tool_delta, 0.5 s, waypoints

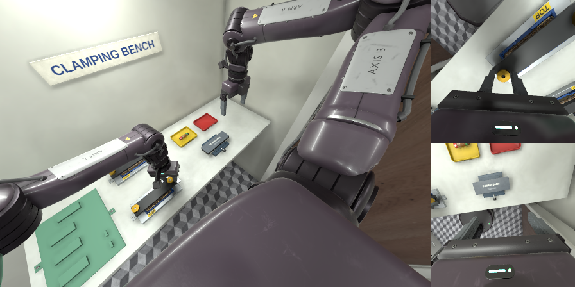R 78 384 512, 0 100 0, 74 0 67, 110. L -204 606 278, 0 100 0, -100 0 -2, 37. Base. Camera 662, 0 78 62, 100 0 0

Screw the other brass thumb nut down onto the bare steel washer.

R500500500500500500500 L500500500500500439465 B500500500
